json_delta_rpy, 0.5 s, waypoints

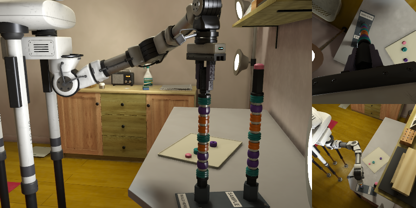R 729 -318 370, 0 -1 -100, -59 81 0, 27. Base. Camera 583 -1172 499, 0 98 -21, 100 -1 -1

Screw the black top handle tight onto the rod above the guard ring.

{"arm": {"position": {"x": -0.3, "y": -0.5, "z": 0.8}, "rotation": {"roll": 0.1, "pitch": 0.5, "yaw": -61.7}, "grip": 0.21}, "base": {"forward": 0.0, "left": 0.1, "turn_left": 0.0}}
